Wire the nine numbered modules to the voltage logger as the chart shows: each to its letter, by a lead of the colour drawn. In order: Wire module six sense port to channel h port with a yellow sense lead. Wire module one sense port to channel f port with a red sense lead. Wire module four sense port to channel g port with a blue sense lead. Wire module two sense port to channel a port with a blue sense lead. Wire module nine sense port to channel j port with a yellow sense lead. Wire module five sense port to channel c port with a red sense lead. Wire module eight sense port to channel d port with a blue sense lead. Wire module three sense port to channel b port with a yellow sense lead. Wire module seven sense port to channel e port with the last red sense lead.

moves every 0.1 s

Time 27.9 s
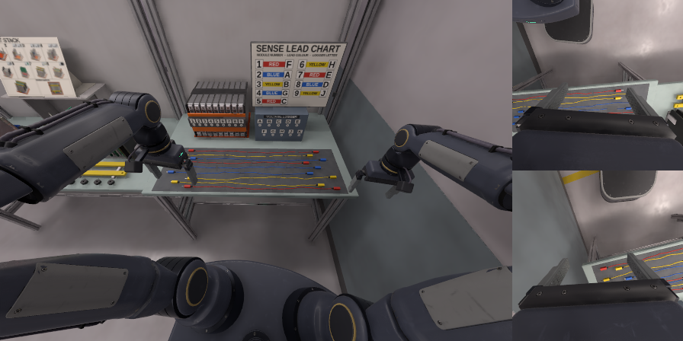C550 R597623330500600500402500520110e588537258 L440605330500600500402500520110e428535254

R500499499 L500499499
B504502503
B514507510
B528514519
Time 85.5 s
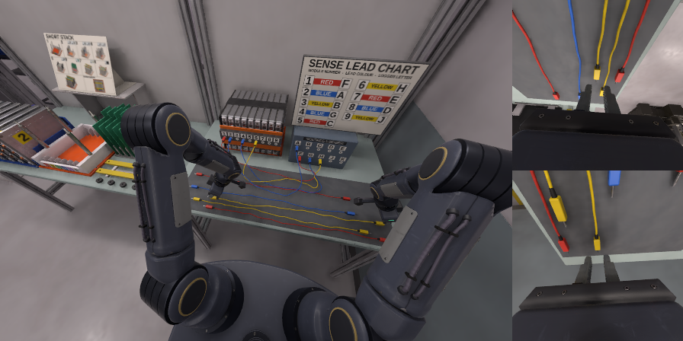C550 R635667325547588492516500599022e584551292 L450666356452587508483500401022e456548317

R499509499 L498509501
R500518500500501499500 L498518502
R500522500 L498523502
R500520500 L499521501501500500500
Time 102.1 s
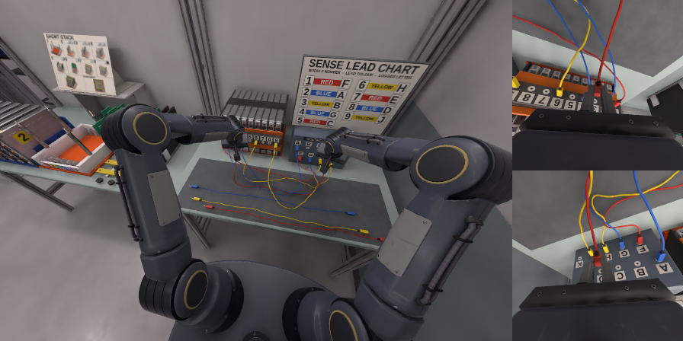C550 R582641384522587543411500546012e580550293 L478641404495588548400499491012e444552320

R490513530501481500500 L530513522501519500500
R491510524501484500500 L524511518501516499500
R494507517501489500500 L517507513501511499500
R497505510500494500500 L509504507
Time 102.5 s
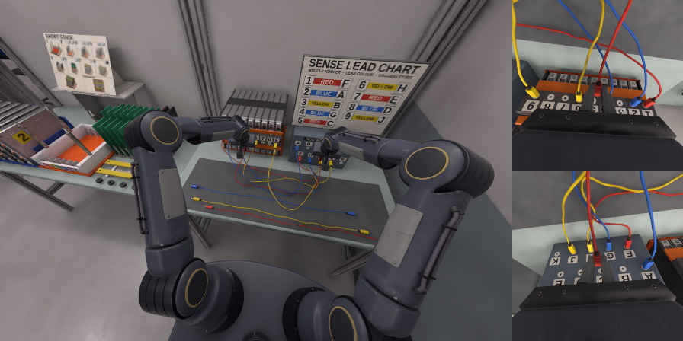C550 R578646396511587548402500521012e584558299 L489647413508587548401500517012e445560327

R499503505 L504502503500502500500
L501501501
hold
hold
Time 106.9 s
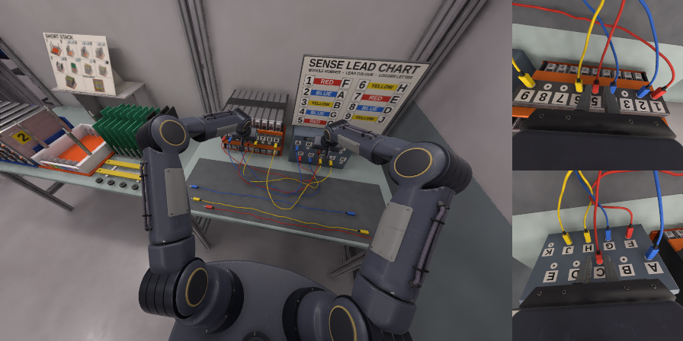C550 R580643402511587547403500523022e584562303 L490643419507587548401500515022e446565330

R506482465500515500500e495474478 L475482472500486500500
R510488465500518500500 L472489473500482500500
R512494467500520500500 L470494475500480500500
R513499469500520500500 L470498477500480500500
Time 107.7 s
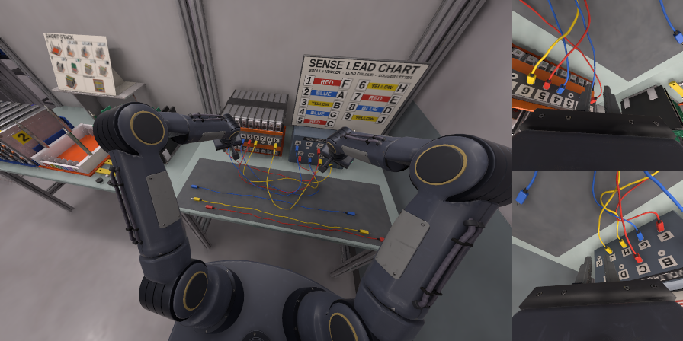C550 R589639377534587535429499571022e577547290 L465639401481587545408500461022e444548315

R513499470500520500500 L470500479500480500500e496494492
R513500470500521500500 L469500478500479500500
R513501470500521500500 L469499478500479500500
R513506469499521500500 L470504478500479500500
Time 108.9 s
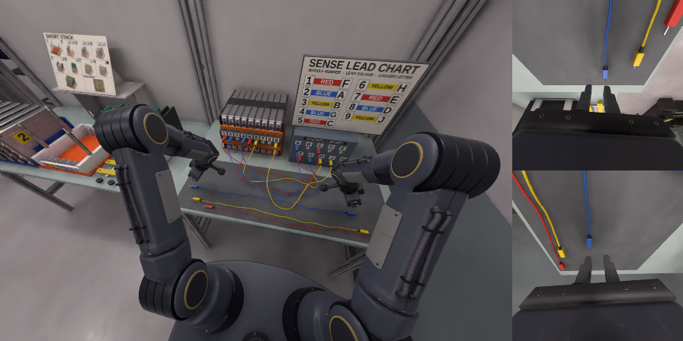C550 R606663341549587496509499600022e572549295 L428662375454588514470500405022e443550317

R508513481500513500500 L481513486500487500500
R506509487500508500500 L488509491500492500500
R503505494 L495504496
R501502497500501500500 L499502498500499500500
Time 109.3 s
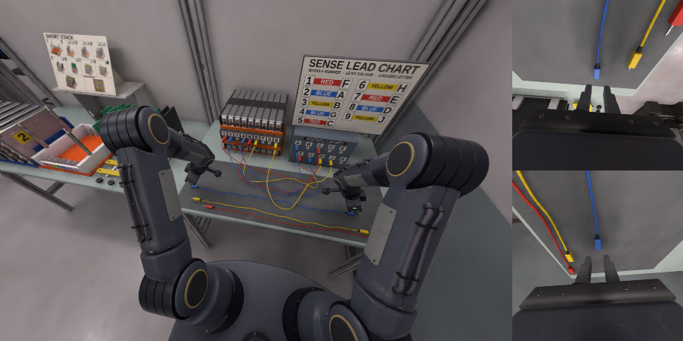C550 R608666336548587492518499598022e572550297 L423666372453588510480500402022e443552319

hold
hold
R500500500
hold
hold
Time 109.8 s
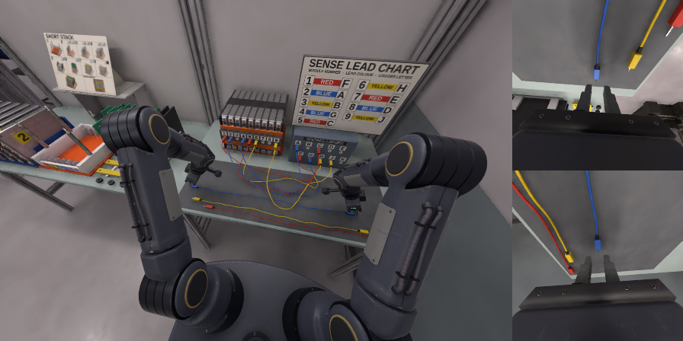C550 R608666337548587491519500598022e572551297 L423666372453588510480500402022e443552319

hold
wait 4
R502509500500500501500 L499509501
R503518501500501501500 L499519502
R502522501 L499523502
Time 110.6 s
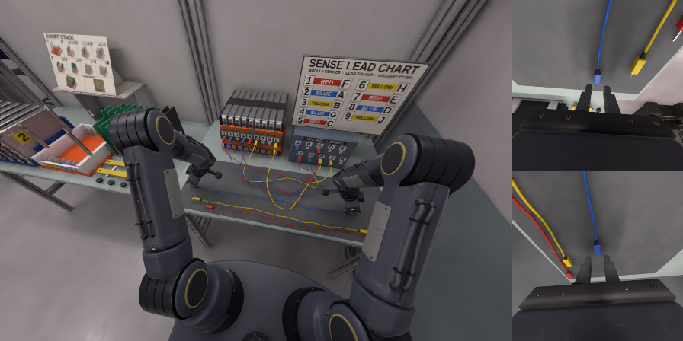C550 R608670337547588491519500598022e572553300 L423670373453588509480500402022e444555322

R501520499 L499520501501500501500e502514514
R500515499500500500500 L499515499e501511510
R500509499 L500509499e501507507
L501503499e501503503
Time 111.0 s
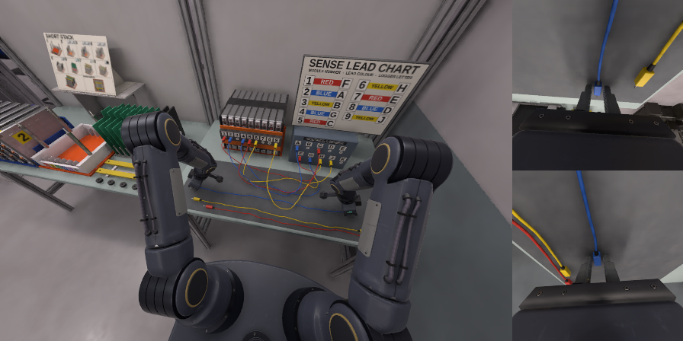C550 R609677337547588490520500598022e571558304 L423677373452587510480500402022e444559326

Le500501501
R500500499
R500500499500500500478 L500500499500500500478
hold
hold
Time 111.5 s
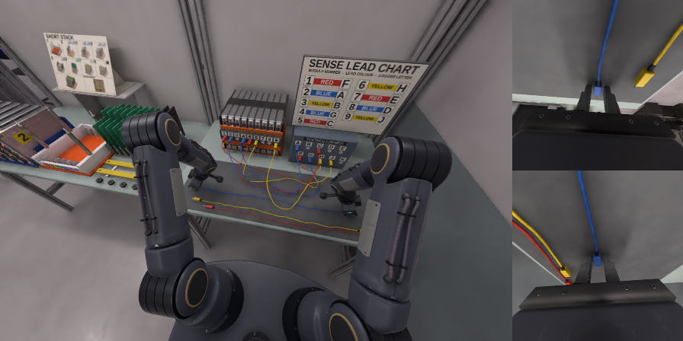C550 R609677337547588490520500598022e571558304 L423677373452587510480500402019e444559326

hold
hold
hold
hold
hold
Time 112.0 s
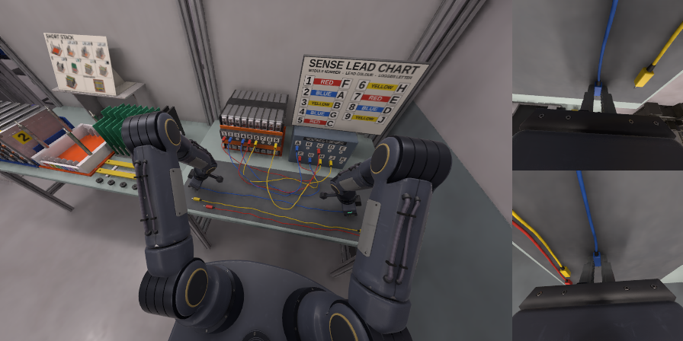C550 R609677337547588490520500598012e571558304 L423677373452587510480500402012e444559326

R500494499 L500494499
R500486500500499500500 L501486500
R498474503500497500500 L506474501500503500500
R497465506500494500500 L514465502500507500500
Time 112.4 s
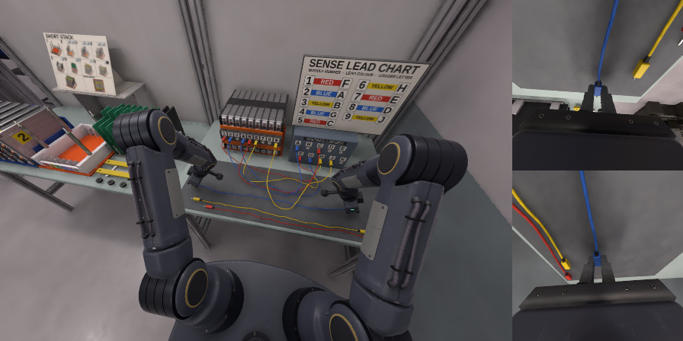C550 R608670338547588492517500599012e572554301 L425670374452587511478500403012e444556323

R495459511500488500500 L525459505500512500500
R493458516500483500500 L534458508500516500500
R492459519500481500500 L540459510500519500500
R492459521500480500500 L541459510500520500500
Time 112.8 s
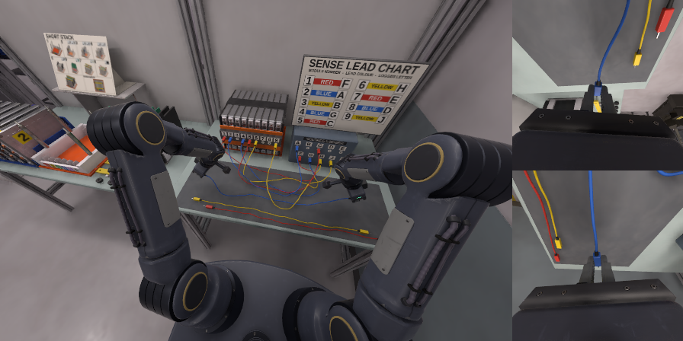C550 R605653345548588503493500600012e573546290 L439653377456587522455500411012e445547314

R492460521500480500500 L541461510499520500500
R491464520501480500500 L541464510500520500500
R491474520501480500500 L541474511500520500500
R492483520500480500500 L541484510500520500500
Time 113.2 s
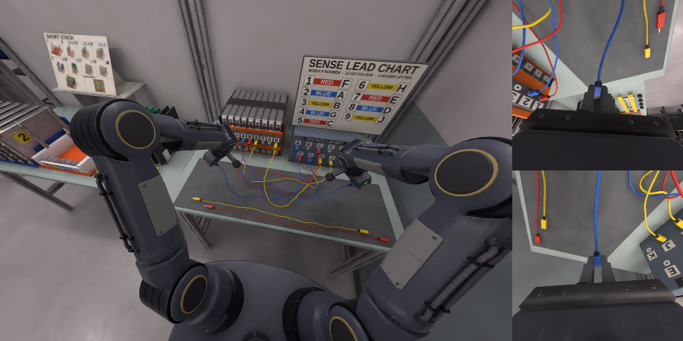C550 R601640354545588517465500594012e575541282 L456640382464587533432500427012e445543307

R492492521500480500500 L540493510500520500500
R491497521500479500500 L542497511500521500500
R491499520501480500500 L541499511500520500500
R491500521501480500500 L541500511500520500500
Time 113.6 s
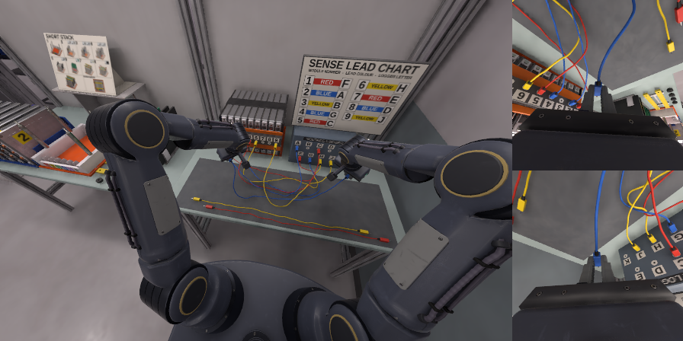C550 R598639363538588529439500579012e577541281 L473639387475587542414499450012e449543309

R491499521501479500500 L542500510500521500500e505507511
R491500520500480500500 L541500510500520499500
R491500522500479500500 L541500512500520499500
R492502524500480500500 L541502515501520500500
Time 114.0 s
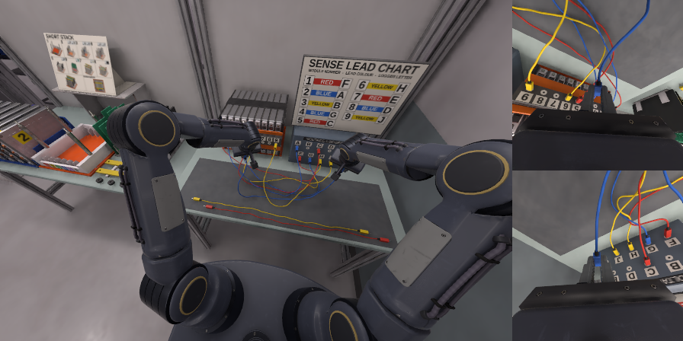C550 R594639372528588539419500558012e581544283 L490640392488587547403499477012e451547314

R494507530501480500500e518516515 L542507520501521500500
R494511535501480500500e520523521 L544511526500521500500
R496514539500480500500e519527525 L544514529500520500500
R495513538500480500500 L542514528500519499500
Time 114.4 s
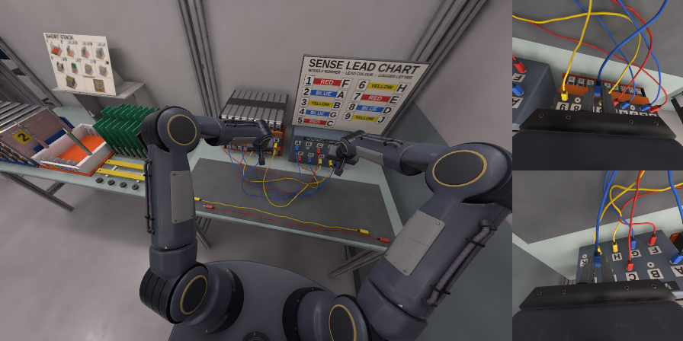C550 R592644387516588545406500533012e588552291 L508645403502588548400499505012e457555324

R496511530501484500500 L533511523501516499500
R497508521501489500500 L523508517501511499500
R499504511501494500500 L512504509500505500500
R499502505 L504502504500502500500
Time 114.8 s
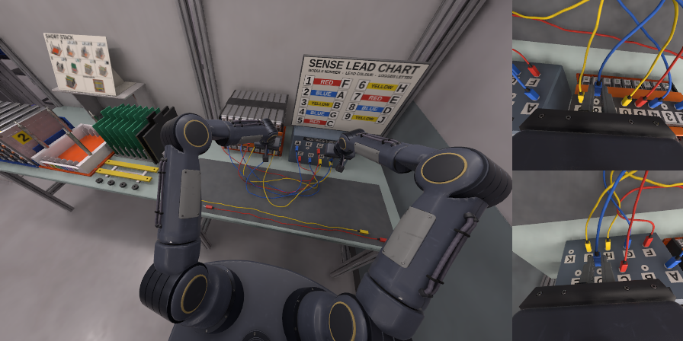C550 R591647395509587548402500520012e592560297 L516648409509588547402499519012e460563330

hold
hold
L500499499
hold
hold
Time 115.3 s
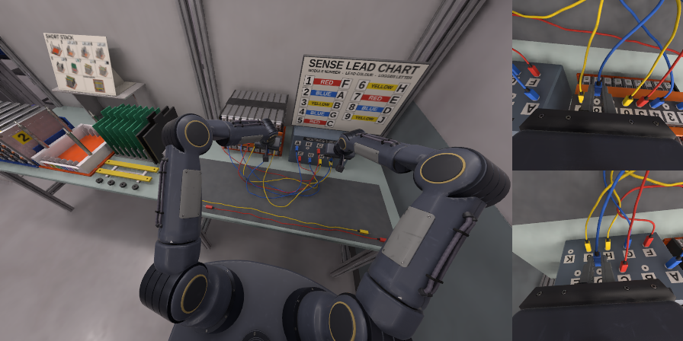C550 R591648395509587548402500520012e592560297 L516648410509587548402500519012e461564331

L499499499
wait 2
L499499499
L498499499
hold
R499499500
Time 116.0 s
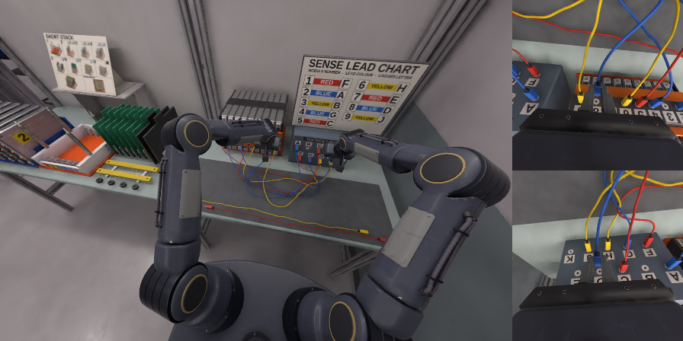C550 R591648395509587548402500520012e592560297 L516648410509587548402500519012e460564331

hold
hold
hold
R501500506499500500500 L501501508
R502501513 L502502515501500500500
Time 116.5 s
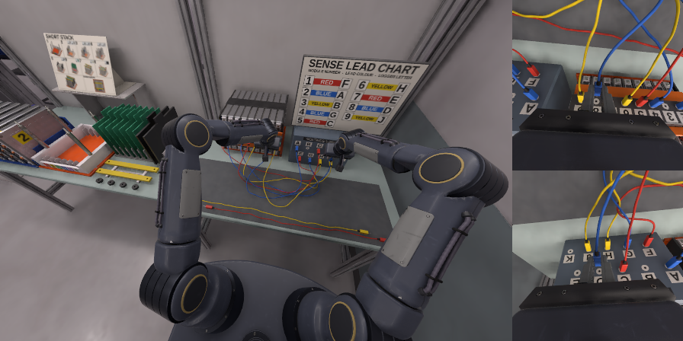C550 R591648397509588547402500520012e592561299 L516648411509587548402499519012e461565332

R502501515 L502502516
R501500510 L502499511
R501498508 L501498508
R501499508 L501499508
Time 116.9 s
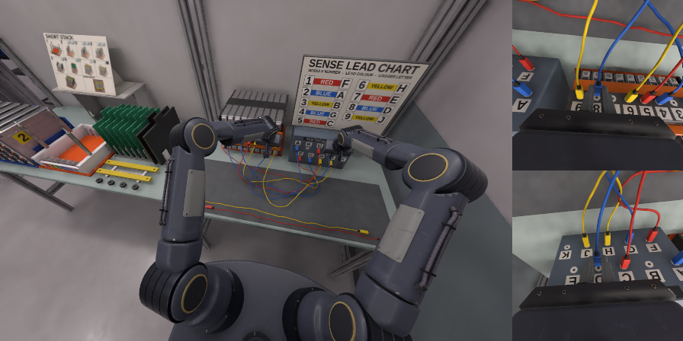C550 R592648402509588547402500520012e592565302 L517649416509587548402499519012e462568334

R502499510 L501499510
R502499511 L502499512
R502499513 L502500513
R502500513 L502500513
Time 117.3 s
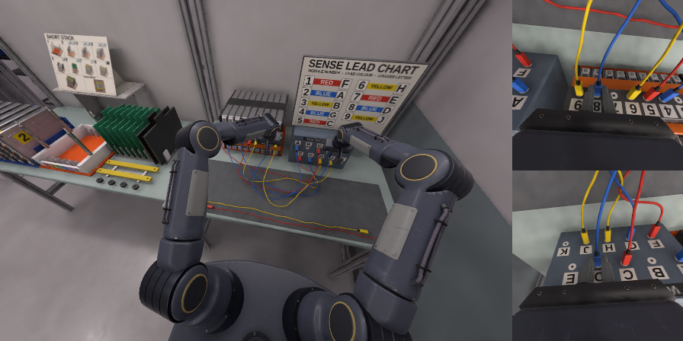C550 R593648406509588546402500520012e591569306 L518649420508588547402499519012e464572337

R502500511502500500500 L502500511
hold
hold
R500500504 L500500504
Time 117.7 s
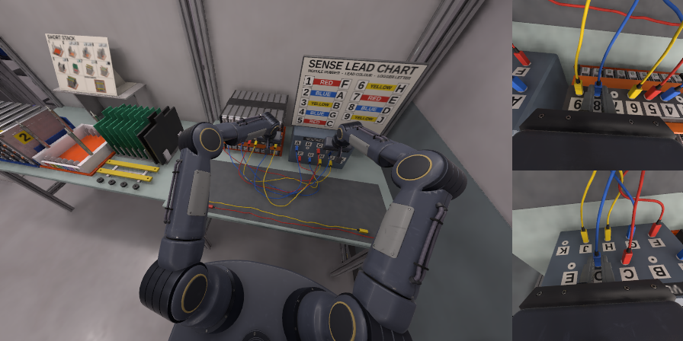C550 R593648407509589545402500520012e591570308 L518649422508588547402499519012e465574338

R499500500 L500500500
R499500498 L499500499
R499499498 L499500498
hold
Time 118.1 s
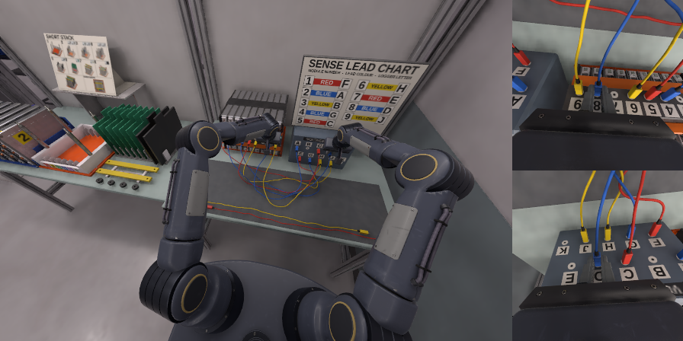C550 R593648405509588547402500520012e591568305 L518649420509587548402499519012e464572336

hold
R499499499500500500515 L499500499500500500514
R499499498500500500510 L499500499500500500510
hold
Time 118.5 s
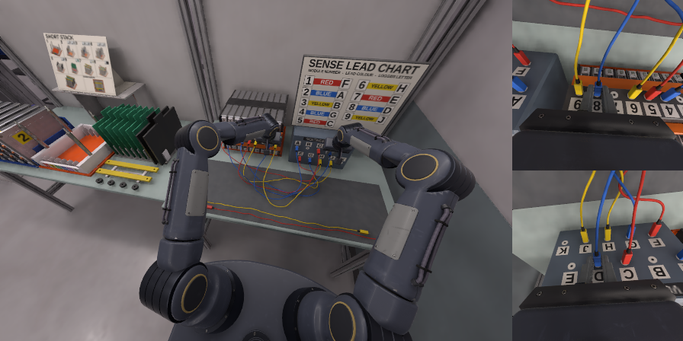C550 R593648405509588547402500520023e591568304 L518649420509587548402499519022e464571335

hold
L500498498
R499496497 L499495496
R499492493 L498491493
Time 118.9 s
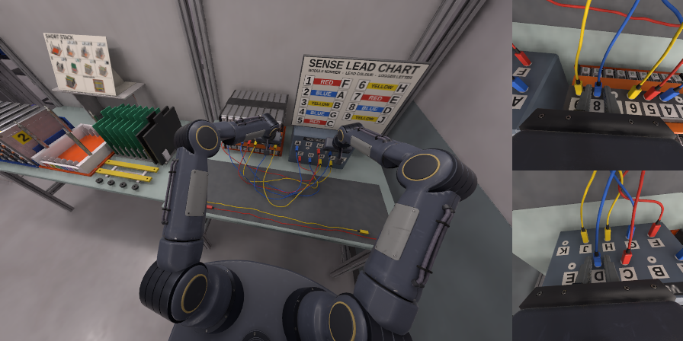C550 R593648404509588547402500520022e591567304 L518648419509587548402499519022e464571335

R499485484500503500500 L492485486500497500500e491487492
R500480475500506500500 L485481478500494500500e487479487
R501480466500511500500 L475480471500489500500
R504485462500515500500 L469485469500485500500
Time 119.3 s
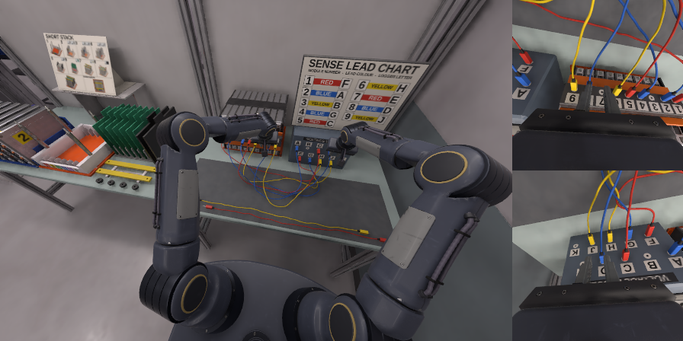C550 R593641394514588546405499531022e590558296 L510641410504587549400499508022e459562329

R507491462500518500500 L466492471500483500500
R508496463500519500500 L464497473500482500500
R508499465499519500500 L463499474500482500500
R508500465499519500500 L464499475500482500500
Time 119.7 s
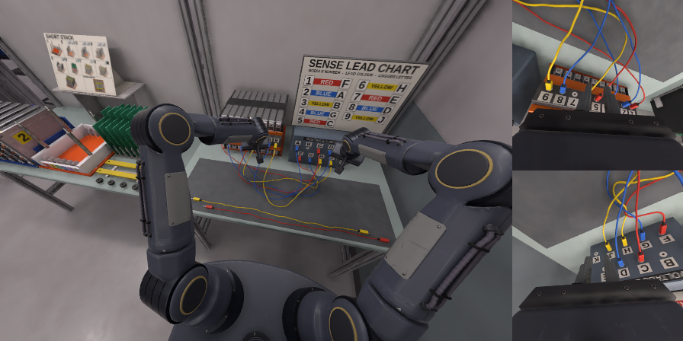C550 R597639379526588540416499555022e585548288 L496640399491587549401500483022e455552320

R508499465500519500500e492488487 L464500475499481500500
R508499465500519499500 L464500475499481500500
R508499465499519499500 L464499475500482500500
R508500465499519500500 L463499475500482500500
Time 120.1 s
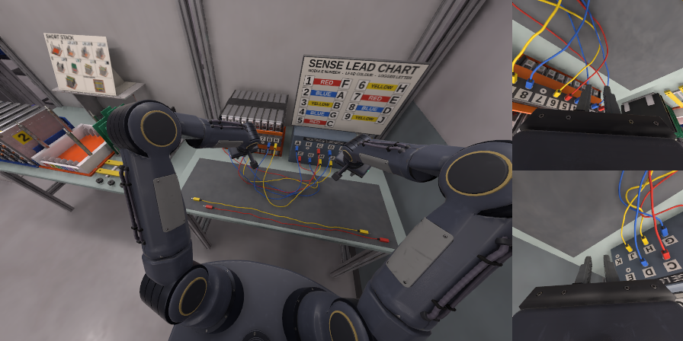C550 R600639365536588532434500575022e581543282 L481640389479587545409500458022e452546313

R509499465500519500500 L463500474500481500500
R509499465500519500500 L464500474499481500500
R508500465500519500500 L464500475499481500500
R508502465500519500500 L463501475500481500500e488495489
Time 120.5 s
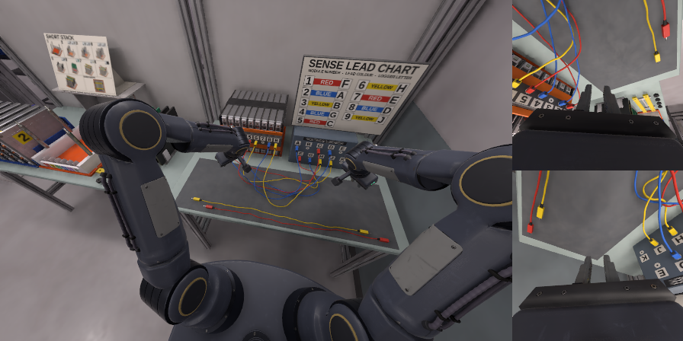C550 R604639351543588521456499590022e579540277 L466640379469587537424500435022e449542307

R509511465499519500500 L463509475500481500500
R509520465499519500500 L464518475500482500500
R509530465500519500500 L464528476500482500500
R508534466500518499500 L464533475500482500500
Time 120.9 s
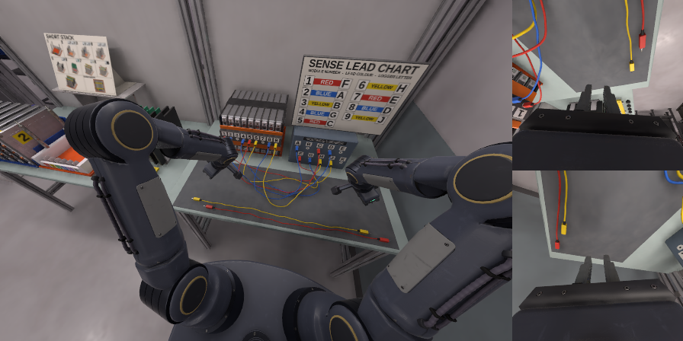C550 R608649337547588509482500598022e577539278 L451649369460587528443501418022e446541306

R508535465500519500500 L464535474499481500500
R508532465500519500500 L464533475499481500500
R509527466500518500500 L465527476500482500500
R508522467499517500500 L467522477500484500500
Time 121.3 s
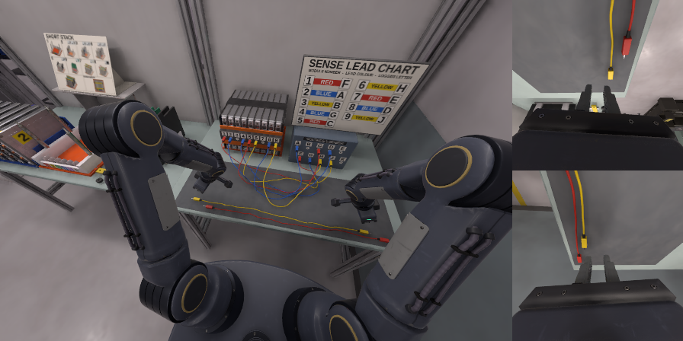C550 R612662323548588496509500600022e576543285 L437662359454587516467500406022e446545310

R507517473500514500500 L473517480500486500500
R504511482500510500500 L481511486500491500500
R502507490500506500500 L490506493500495500500
R500503495 L496503497
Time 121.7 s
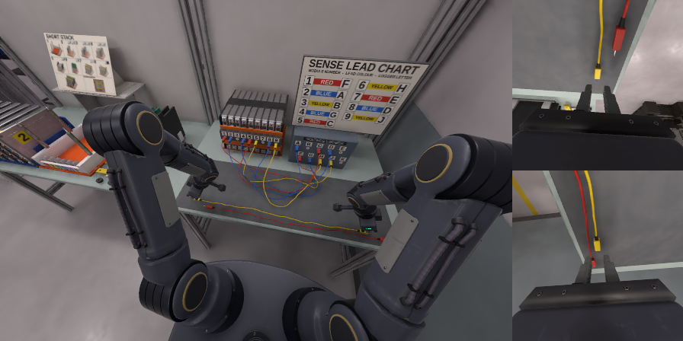C550 R613666317547588489521500598022e576545288 L430666355453588511478500402022e444546312

R500501498e504501500
L500500499
hold
hold
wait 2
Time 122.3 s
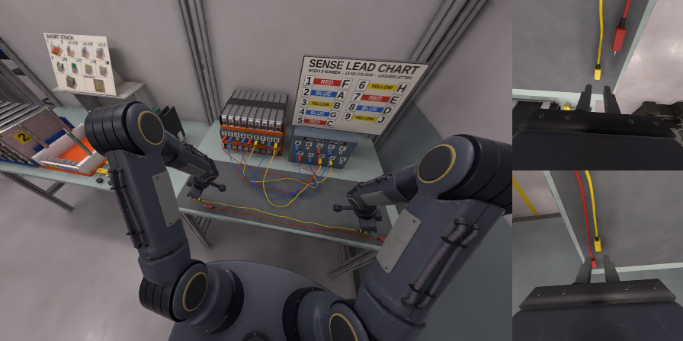C550 R613666317547588489521500598022e577545288 L430667355453587510478500402022e445547313

hold
L501500499
hold
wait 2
R502504500 L500508500500499500500
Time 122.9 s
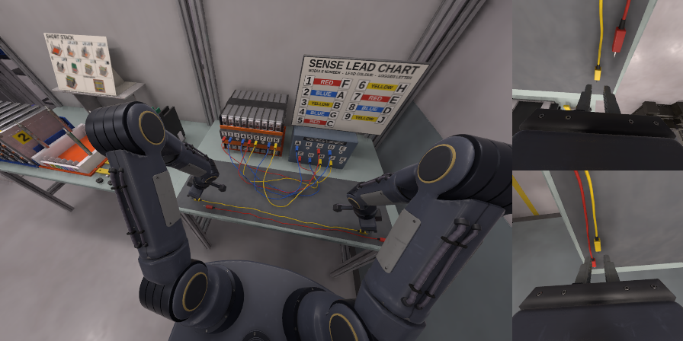C550 R613666317547588489521500598022e577545288 L430667355453587510478500402022e445547313

R503508500 L500518501
R504513500 L500522501
R504515500 L500519500
R503515499 L500514499
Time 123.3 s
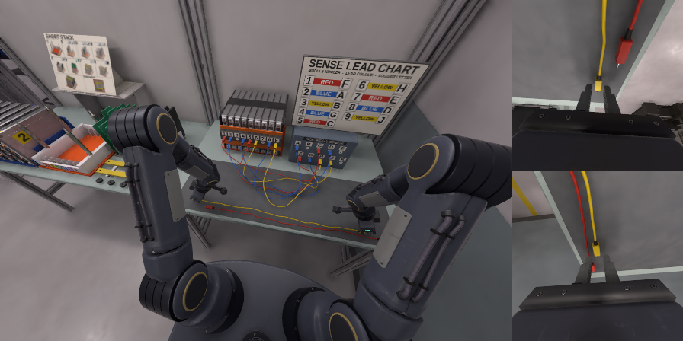C550 R615671317547588489521501598022e577548293 L430675355453587510479500402022e448551319

R501514499 L500509498501500500500
R500511499
R500507500
R500503499
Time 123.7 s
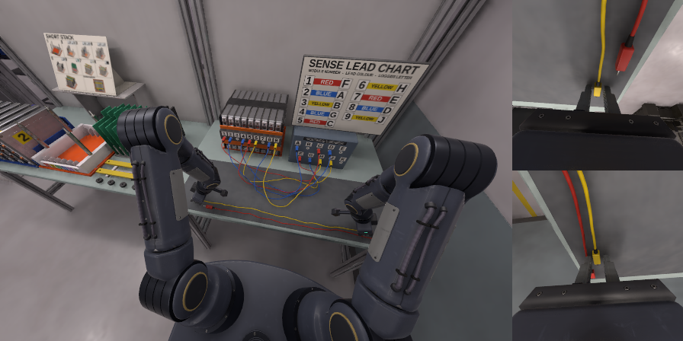C550 R615676317547588489521500598022e576552297 L430677355453587511479500402022e449553321

hold
hold
R500500499500500500478 L500500500500500500478
hold
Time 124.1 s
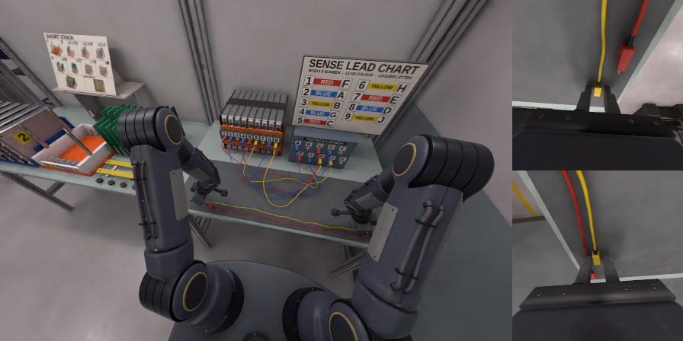C550 R615676317547587489521500598022e576552297 L430677355453587510479500402022e449553321

L499500499
hold
hold
hold
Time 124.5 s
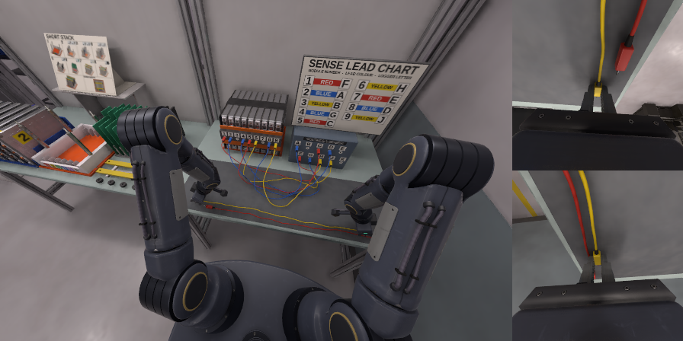C550 R615676317547587489521501598012e576552297 L430677355453587510479500402012e449553321

L500500500
R500500501501499500500
hold
hold
R500494501 L500494500
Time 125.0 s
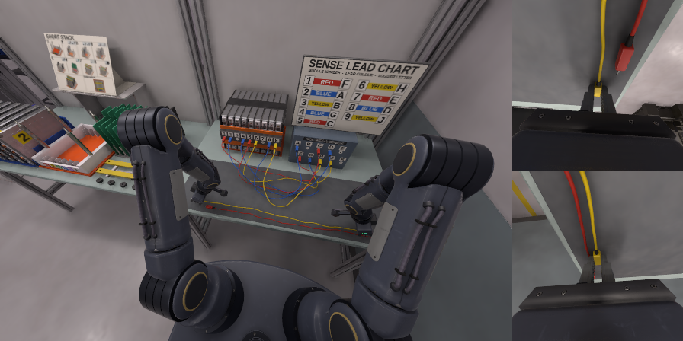C550 R615676317547587489521501598012e576552297 L430677355453587510479500402012e449553322

R499486501 L500486500e491492490
R496474503500497500500 L502474502500503500500
R493465508500494500500 L505465505500506500500
R487460517500489500500 L510460511500511500500
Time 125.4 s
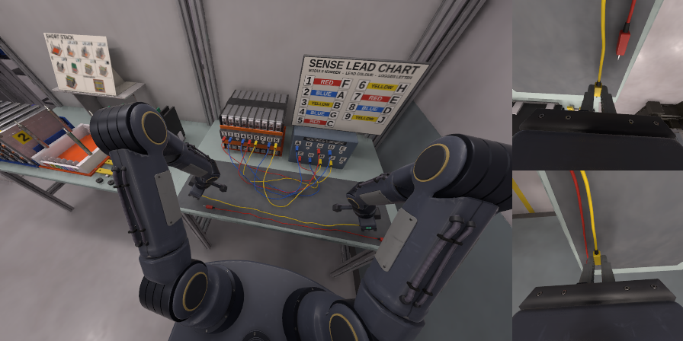C550 R613665320548588493515500599012e576546289 L432666357453587513473500404012e445548314

R482459524500485500500 L514458516500514500500
R480460527500483500500 L516459519500517500500
R479459529500482500500 L517459520500518500500
R478460529500481500500 L516460520500518500500
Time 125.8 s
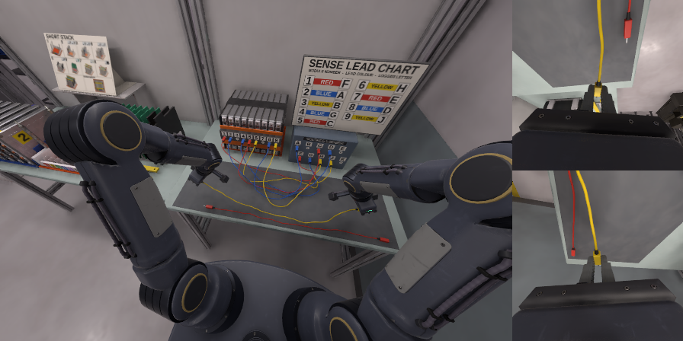C550 R605648331548588505490500600012e576539277 L438649365458588524451500413012e441541303

R478462530500481499500 L517463521500519500500
R478472530500481500500 L517472521500519500500
R478484530500481500500 L517484520500518501500
R479493530501481500500 L517493521501518500500
